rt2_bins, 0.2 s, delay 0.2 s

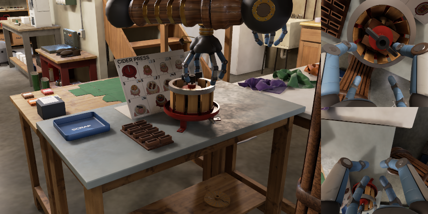R 498 -416 330, 0 0 -100, -71 70 1, 50, tips 0 -35 179, 35 0 179, 0 35 179, -35 0 179. L 522 -3 226, 0 0 -100, 93 -36 0, 136, tips 0 79 178, 77 0 179, 0 -77 179, -77 0 179. Camera -432 1005 605, 73 -58 -35, -63 -78 -1

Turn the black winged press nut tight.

0 128 128 128 128 128 128 190 128 128 128 128 128 128 128 128 128 128 128 128 123 150 128 127 128 143 79 128 128 128 128 128 128 128 128 128 128 128 128
